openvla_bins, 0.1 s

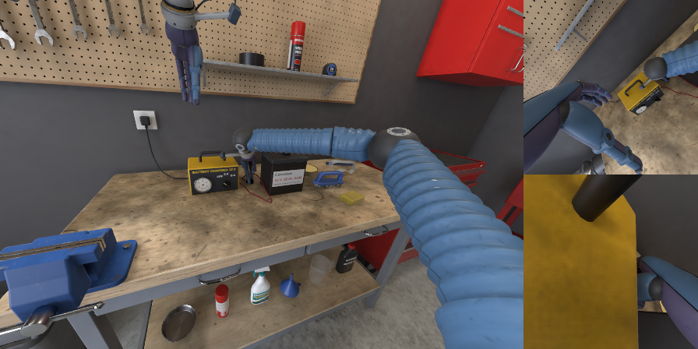R -60 26 855, 12 93 35, 1 -35 94, 30, tips 15 20 144, 24 64 142, 6 67 142, -9 31 70. L -171 -193 449, -6 91 40, 35 40 -85, 116, tips 15 27 139, 23 -111 142, 6 -111 142, -10 -112 137. Camera 390, 6 -91 -40

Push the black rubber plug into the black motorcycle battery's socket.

128 128 128 128 128 128 48 128 129 128 128 127 128 128 127 128 128 128 128 128 128 128 128 128 128 255 128 128 128 128 128 128 128 128 128 128 128 128
